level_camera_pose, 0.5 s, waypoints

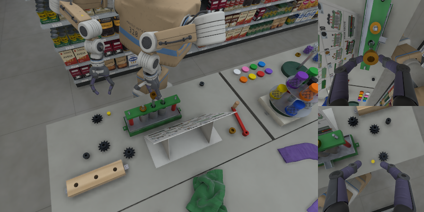R -270 717 544, 2 91 -42, -100 0 -5, 45, tips 0 -31 146, 0 31 147. L -4 684 511, 9 99 6, -63 1 78, 32, tips 0 24 146, 0 -24 146. Base. Camera 944, 3 84 54, 100 -3 0
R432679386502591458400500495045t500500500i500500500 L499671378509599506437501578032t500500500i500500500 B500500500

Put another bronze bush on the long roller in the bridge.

R432679386502591458400500495046 L499678378508599507437499578017t500488496i500516495
